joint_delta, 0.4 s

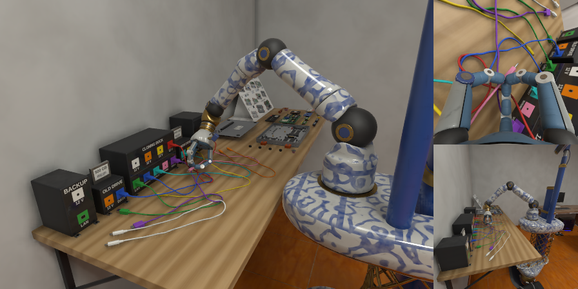R joints 22 50 7 86 42 62 -68, 574 18 55, 5 67 -74, 90 29 33, 4, tips 0 -11 133, 7 4 132, -8 6 133. Torso joints 495. Base. Camera 41 841 494, 43 -83 -34, -89 -45 -4

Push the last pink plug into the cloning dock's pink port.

R499505543536565458493498t500501499i500500500m501498499 B500500500
